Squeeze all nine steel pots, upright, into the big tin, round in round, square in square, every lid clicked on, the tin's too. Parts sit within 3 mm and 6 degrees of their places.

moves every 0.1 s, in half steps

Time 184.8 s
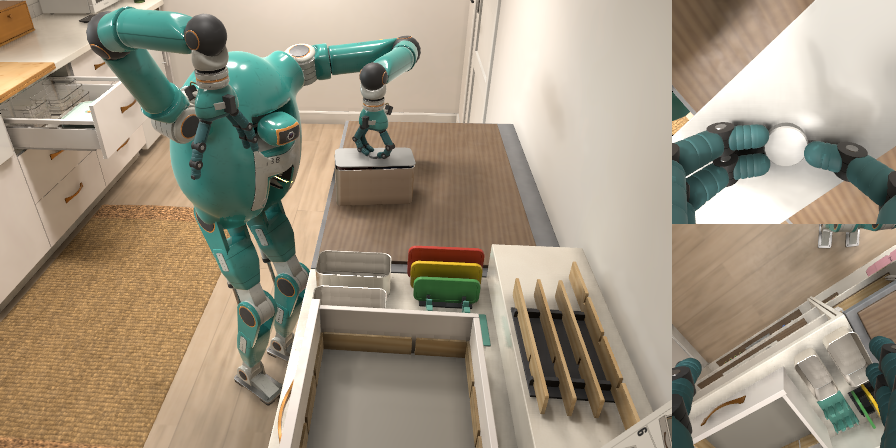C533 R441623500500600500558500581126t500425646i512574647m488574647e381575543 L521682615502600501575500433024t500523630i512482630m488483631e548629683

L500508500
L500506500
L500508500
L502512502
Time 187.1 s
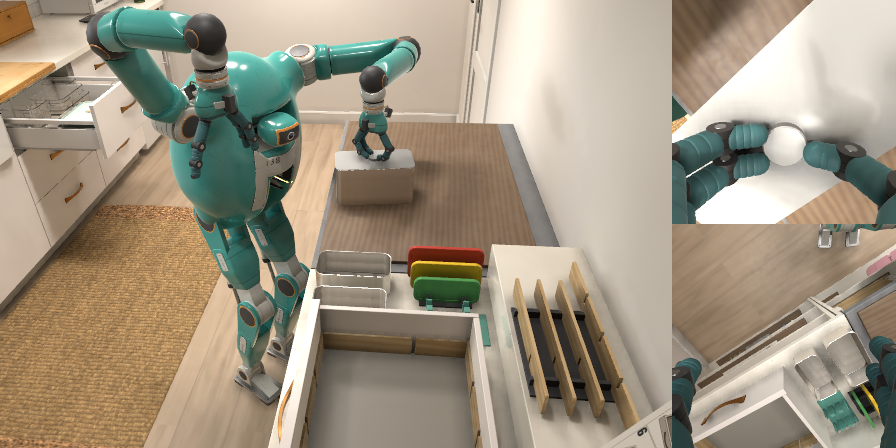C533 R441623500500600500558500581126t500425646i512574647m488574647e381575543 L521684615502600501575499433024t500522630i512481632m488482632e548629683

Lt500501500i500499500m500499500
Lt500502500i500498500m500498500
Lt500504500i500496500m500496500
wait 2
Lt500499500m500497499
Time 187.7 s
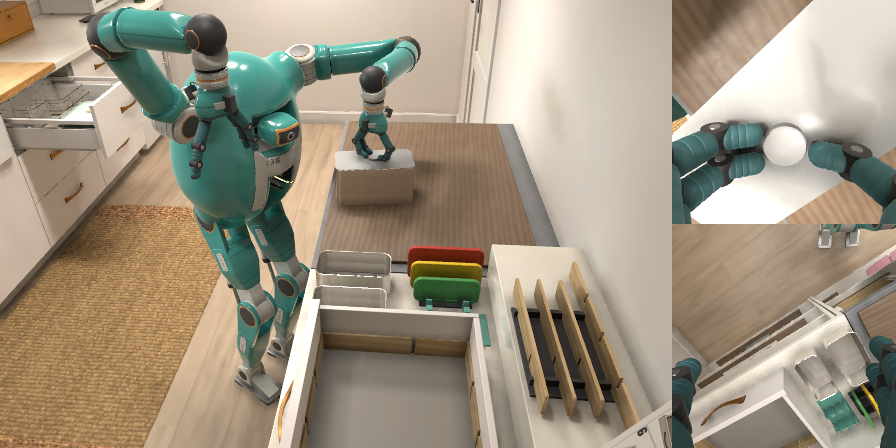C533 R441623500500600500558500581126t500425646i512574647m488574647e381576543 L521684615502600501575500433031t500526630i512477632m488479632e548629683

L500498500t500501500i500497499m500496499
L500482500t500506500i500493499m500491499
L498464500500502500500t500506500
L488450501500504500500
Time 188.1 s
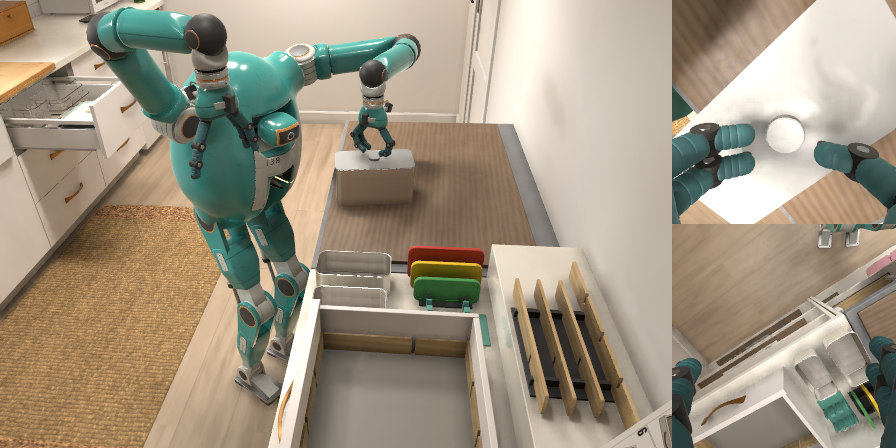C533 R441623500500600500558500581126t500425646i512574647m488574647e381576543 L520678615502600501574500433042t500530630i512472631m488471631e548627683

L476444503500506500500t500501500i500498500m500498500
L456440503500512500500t500505504i500491508m500492507
L438440504500516500500t500509511i500487514m500487514
L432442504500518502500t500512514i500488513
